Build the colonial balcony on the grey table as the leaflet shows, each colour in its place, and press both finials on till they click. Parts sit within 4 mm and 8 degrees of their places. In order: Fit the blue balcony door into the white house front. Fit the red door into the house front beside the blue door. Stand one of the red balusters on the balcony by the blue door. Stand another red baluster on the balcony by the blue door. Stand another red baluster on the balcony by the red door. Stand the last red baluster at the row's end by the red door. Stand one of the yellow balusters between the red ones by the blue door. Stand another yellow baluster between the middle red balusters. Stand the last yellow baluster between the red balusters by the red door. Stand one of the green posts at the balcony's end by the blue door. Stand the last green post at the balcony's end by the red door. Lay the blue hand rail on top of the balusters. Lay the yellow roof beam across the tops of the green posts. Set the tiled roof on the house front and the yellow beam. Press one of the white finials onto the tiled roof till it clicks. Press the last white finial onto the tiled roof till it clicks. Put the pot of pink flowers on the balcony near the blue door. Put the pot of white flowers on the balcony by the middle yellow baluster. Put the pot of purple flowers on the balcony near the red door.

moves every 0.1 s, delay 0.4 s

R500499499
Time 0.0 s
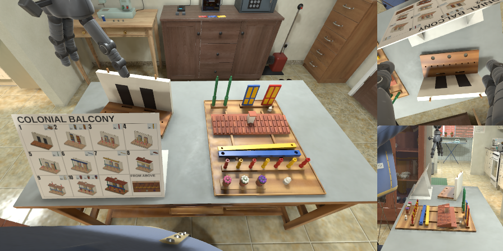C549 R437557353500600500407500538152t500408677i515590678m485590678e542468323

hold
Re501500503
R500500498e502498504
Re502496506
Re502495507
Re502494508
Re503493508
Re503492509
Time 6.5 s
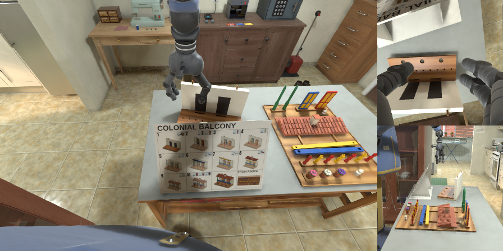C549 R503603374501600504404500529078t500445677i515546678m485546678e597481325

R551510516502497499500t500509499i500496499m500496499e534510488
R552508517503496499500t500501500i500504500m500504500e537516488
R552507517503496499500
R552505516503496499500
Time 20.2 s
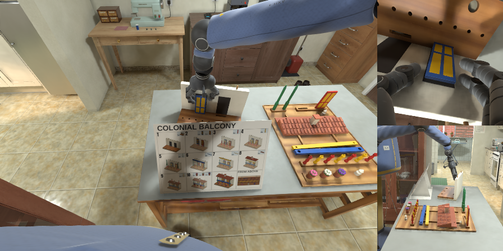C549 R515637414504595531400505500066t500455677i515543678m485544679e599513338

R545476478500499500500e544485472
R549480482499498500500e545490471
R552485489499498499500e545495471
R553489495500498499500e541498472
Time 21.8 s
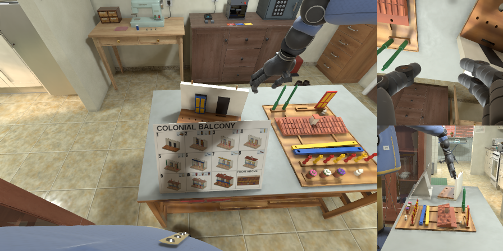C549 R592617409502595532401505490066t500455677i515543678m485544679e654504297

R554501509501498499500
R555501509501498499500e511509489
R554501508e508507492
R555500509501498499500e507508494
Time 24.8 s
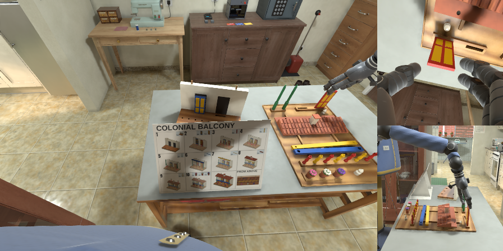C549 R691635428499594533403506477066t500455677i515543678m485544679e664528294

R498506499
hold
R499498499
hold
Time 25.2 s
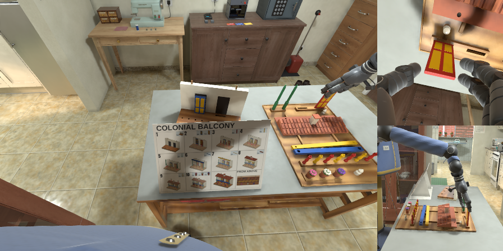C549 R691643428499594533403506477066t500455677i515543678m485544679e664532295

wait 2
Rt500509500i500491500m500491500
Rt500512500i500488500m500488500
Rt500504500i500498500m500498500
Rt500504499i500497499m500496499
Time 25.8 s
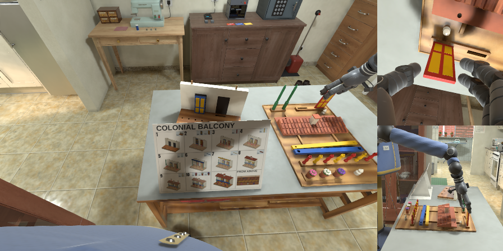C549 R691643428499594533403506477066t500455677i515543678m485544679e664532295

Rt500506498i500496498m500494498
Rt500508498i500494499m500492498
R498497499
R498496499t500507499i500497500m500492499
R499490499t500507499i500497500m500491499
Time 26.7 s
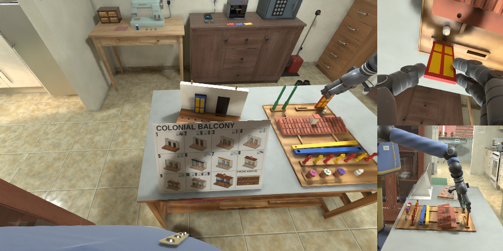C549 R691643428499594533403506477046t500465676i515530677m485538678e664532294

R461476492500502500500
R452483489499502500500
R447487487499502500500
R443489486500502500500
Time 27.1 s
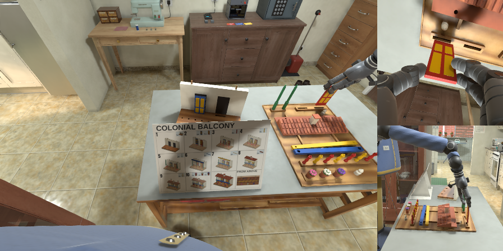C549 R687631428499594533403507478045t500465676i515528677m485538679e665524291

R443491484500503500500e502493494
R443491484499503501500e499492498
R442491485499503501500e497492501
R442493484499502501500
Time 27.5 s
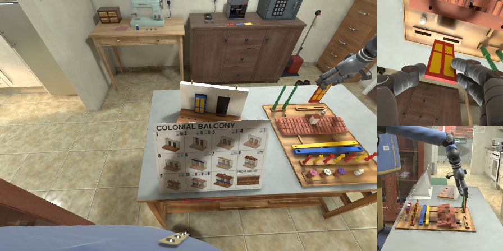C549 R667625423501594534402507481045t500465676i515528677m485538679e667519285

R443493484499502501500
R443492484500503501500
R443492484500503500500e491493510
R442492484499502500500e488491513
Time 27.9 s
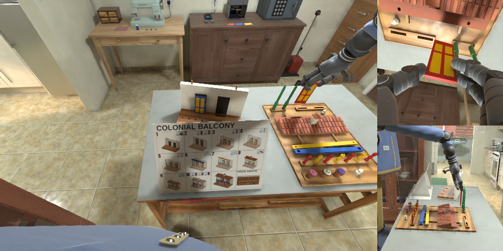C549 R644622417502594534401507486045t500466676i515528677m485538679e667514284

R442492485499502501500e487493515
R442493484499503501500e486493516
R443493484499503500500
R443494486499503500500
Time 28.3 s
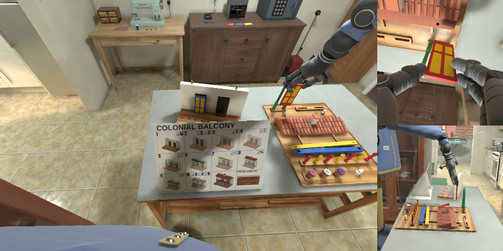C549 R620619410504594534401508490045t500466676i515528677m485538679e664511287

R442496488
R442499490500502500500e476496526
R441501493500503500500e471497530
R442505498e467499533
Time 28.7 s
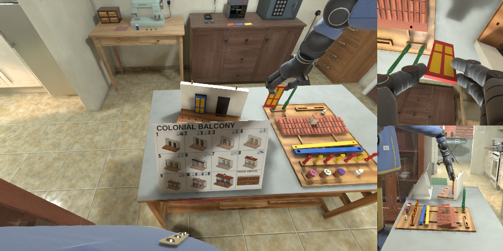C549 R596617403505594533400507494045t500466676i515528677m485538679e657507295

R443512504499502501500e465505535
R447517510500502501500e464511536
R451523516e463516536
R458523518500501500500
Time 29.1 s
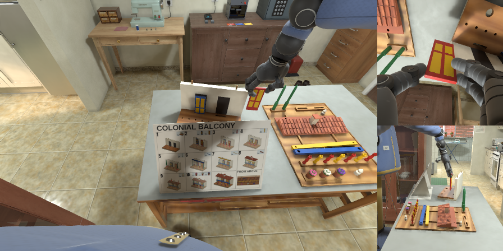C549 R572617400506594533400507498045t500466676i515528677m485538679e644505308

R466521515
R478518510
R489516504
R497511500
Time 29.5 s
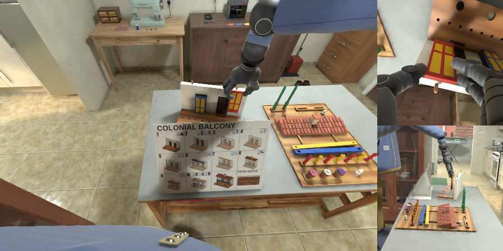C549 R551626405507594532400507501045t500466676i515528677m485538679e628510323

hold
hold
hold
hold
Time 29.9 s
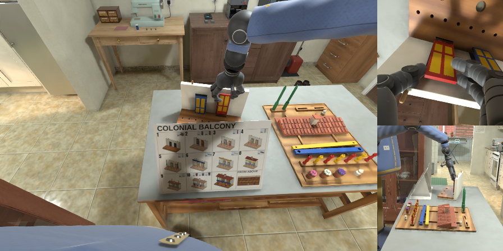C549 R543634409507595532400507501045t500466676i515528677m485538679e623515327

R499501500500500501500
R501503500500499502500
R501505499
R500505499
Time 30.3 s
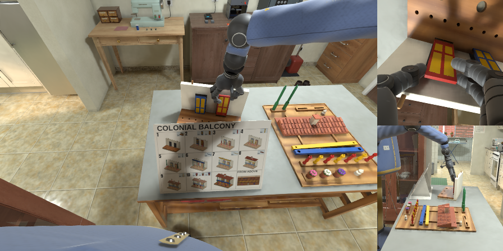C549 R543634409507594532400507501045t500466676i515528677m485538679e623515327

R498505499
R498504500
R498504499
R499504499
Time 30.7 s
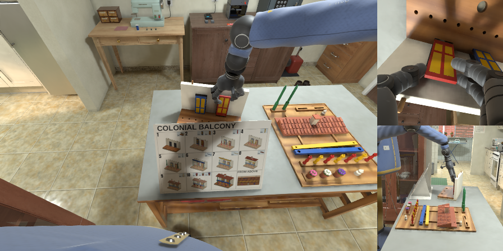C549 R544636409505595532400505500045t500466676i515528677m485538679e625517327

R499504499498500500500e498503502
R499503500e497502502
hold
hold
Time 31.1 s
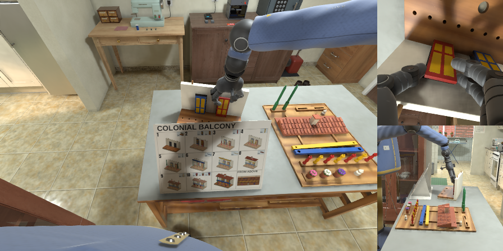C549 R544639409505595532400505500045t500466676i515528677m485538679e625519327

hold
hold
R498499499t500503499m500494499
Rt500501500m500499500
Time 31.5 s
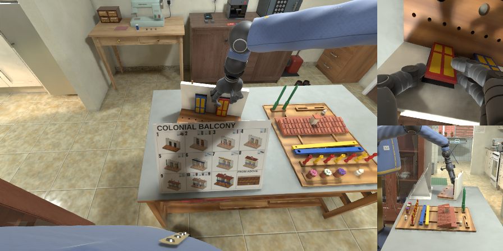C549 R544640409505595530400505500045t500466676i515528677m485538679e624518328

Rt500498500i500502500m500502500
Rt500497500i500503500m500503500
Rt500496500i500505500m500504500
Rt500493500i500512501m500507500
Rt500493500i500512501m500505500
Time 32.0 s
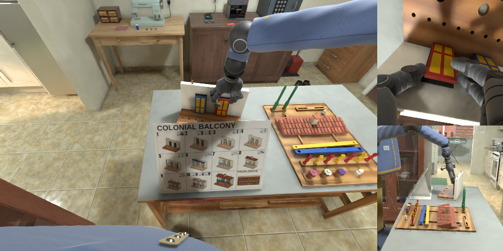C549 R544640409505595531400505500047t500464677i515528677m485539679e624518328

Rm500501499
Ri500505500
hold
R499495500
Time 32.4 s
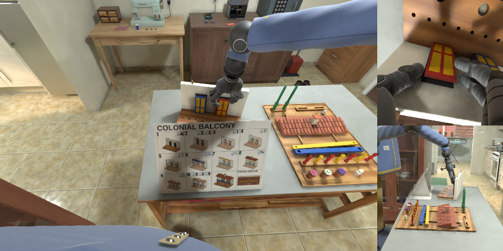C549 R544640409505595531400505500062t500457677i515539678m485545679e624518328

R499489500
R499484499
R499482499
R499485499
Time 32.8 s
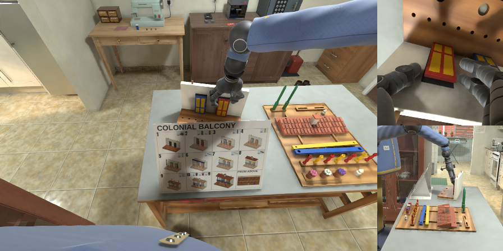C549 R544639409505595531400505500066t500455677i515543678m485544678e624518328

hold
hold
hold
hold
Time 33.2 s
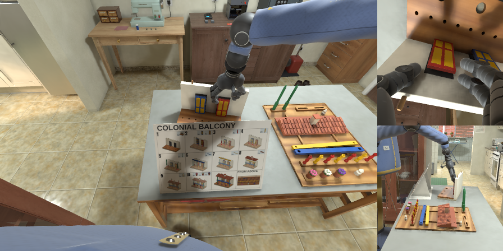C549 R544633409505595531400505500066t500455677i515544678m485544678e625515327

hold
R498499499
hold
hold
hold
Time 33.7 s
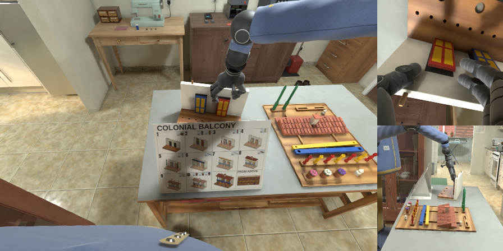C549 R544633409505595531400505500066t500455677i515544678m485544678e625515326

R509497495500499500500t500508500i500492500m500492500
R521496490500498500500t500512500i500488500m500488500e521498486
R535494484501497500500t500512500i500488500m500488500e533496476
R544493480501496500500t500512500i500488500m500488500e542497468
R549494477501495500500t500512500i500488500m500488500e547500462
R549494478501494500500t500501500i500497500m500497500e545501460
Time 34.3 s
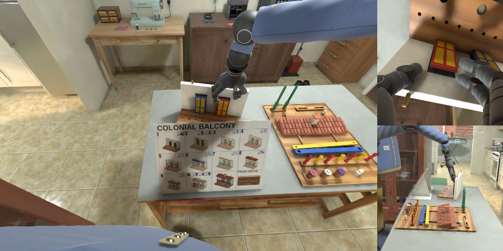C549 R548633407504595531400505499053t500462677i515538678m485538678e629514323

R550495478501493499500t500504499i500497499m500497499e545503457
R551496478501493499500t500504500i500496500m500497500e544505454
R551497478502492500500m500496500e543508451
R551498478502492500500i500496500m500496500e541509449
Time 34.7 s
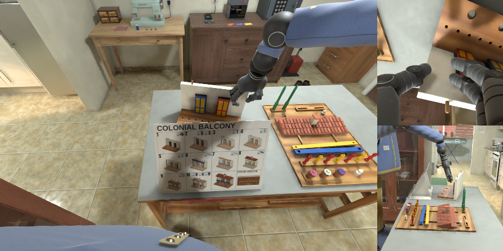C549 R568630398502594533400505492028t500475677i515525678m485525678e647512308

R551498478502491499500t500502500i500499500m500498500e539509447
R550500477502490499500t500506498i500496499m500497499e535510446
R551500478502490499500t500499500i500499500m500499500
R552501478502490500500t500498500
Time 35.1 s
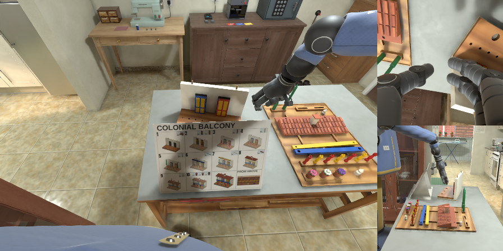C549 R590629389498593536402506480021t500478677i515521678m485522678e665514288

R551502478502489500500t500497501m500500501e527516444
R552502478503489499500e524515443
R550501478503489499500e520515445
R551503477502489499500e517517448
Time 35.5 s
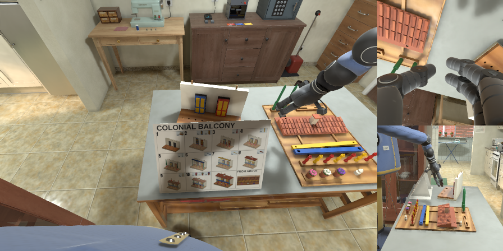C549 R612630380494592538406507466018t500479676i515519678m485520678e679519265

R551502478502488500500e514516450
R552502478503488500500e511515452
R552502478503489499500e509515455
R551502478503489499500e506513461
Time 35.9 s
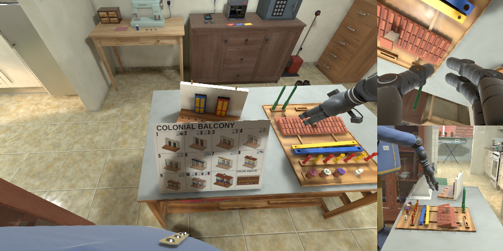C549 R634631371488591540413509451019t500478677i515520678m485520678e687525242

R551502478502489499500e504510467
R550503478502489499500e503511471
R551503478503489499500e502511474
R551504478503489499500e501508480
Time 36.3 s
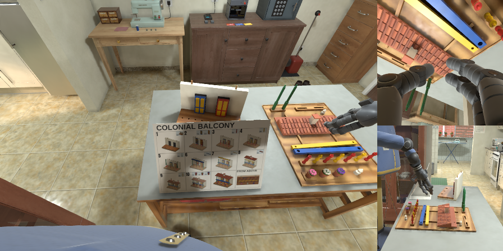C549 R656633362481589541423512438019t500478677i515520678m485520678e691530223

R550506478502489499500e502513484
R548508479502490499500e502517489
R543513481502492499500e501512494
R536515484502493499500
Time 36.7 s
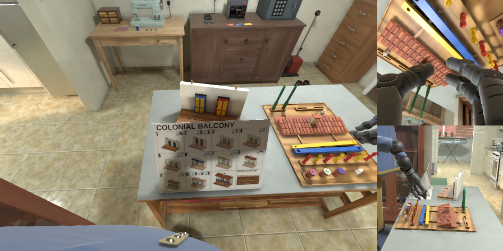C549 R678635353475588540434515426019t500478677i515520678m485520678e692534211

R526520488501495499500
R518523491
R509521495500499499500
R502515498
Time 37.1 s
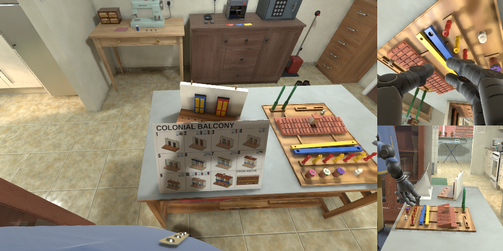C549 R696641345470587539445518418019t500478677i515520678m485520678e692539207

R498507499
R498501499
hold
hold
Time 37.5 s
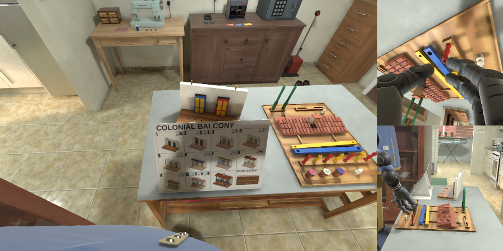C549 R702650343469587539447518417019t500478677i515520678m485520678e692541208

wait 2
R498508499
R498518499
R498520499500501500500
R498516499
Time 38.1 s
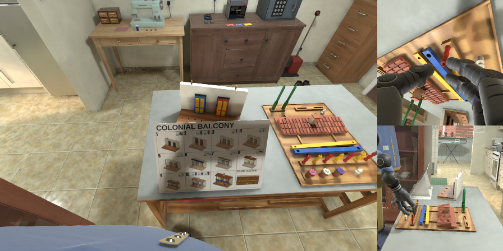C549 R702651343469587539447518417019t500478677i515520678m485520678e693542208

R498507499500500500500
hold
R499498500
hold
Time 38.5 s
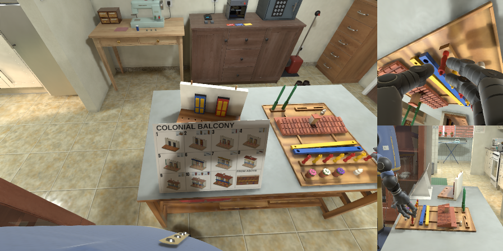C549 R701658343469587539447518417019t500478677i515520678m485520678e693544210

hold
hold
R499497500
hold
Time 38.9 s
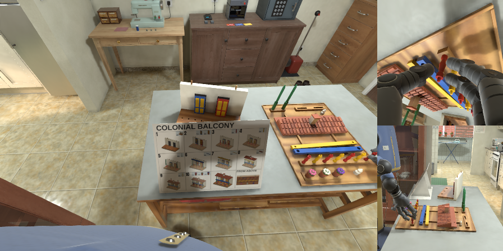C549 R701660343469587538447518417019t500478677i515520678m485520678e693544210

hold
R499498499
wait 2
Rt500505500i500496500m500495500
hold
Rt500505500i500495500m500494500
Rt500505500i500495500m500494500
Rt500505500i500495500m500494500
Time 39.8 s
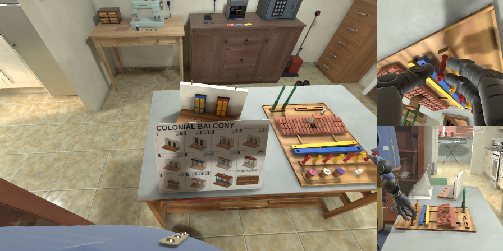C549 R701659343469587538447518417019t500478677i515520678m485520678e693544210

Rt500500499i500495500m500499500
Rt500499499i500495500m500500499
Ri500495500
Rt500507498i500498499m500493498
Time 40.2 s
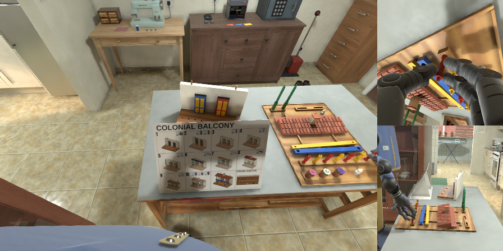C549 R701659343469587538447518417007t500485677i515514678m485514679e693544210

Rt500512496i500496497m500490497
Rt500515494i500494496m500487495
Rt500512495m500486494
Rt500510496m500485494
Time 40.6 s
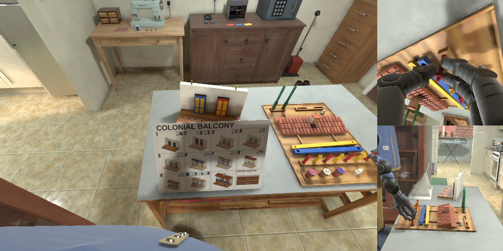C549 R701659343469587538447518417005t500484676i515508678m485514678e693544210

R499497500
R499490500
R498481499e499493501
R495473502
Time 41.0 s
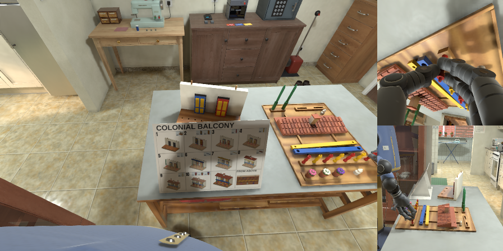C549 R701659343469587538447518417000t500489675i515503675m485514679e693544210

R489469508
R478471517
R466476526
R456482529
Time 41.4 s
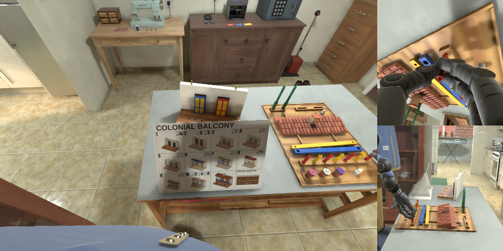C549 R701655343469587539447518417000t500489675i515503675m485514679e692542209

R451487525e499493519
R447490521
R445491518
R445494517
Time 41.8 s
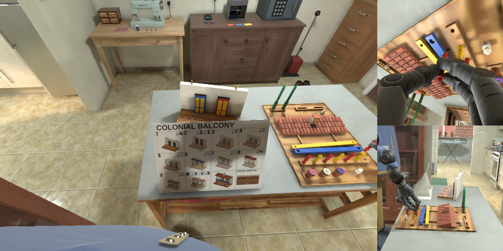C549 R691644352469587539447518417000t500489675i515503675m485514679e692539214

R444495516e499497518
R443497515e498496521
R443496514e497498524
R444497513e497499524
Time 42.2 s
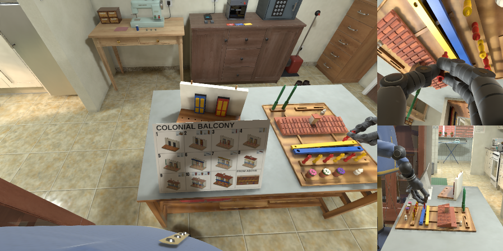C549 R669640360470587538447518417000t500489675i515503675m485514679e692537221

R444496514e496499527
R443496514e495497529
R444496514e494498531
R444496514e492498534
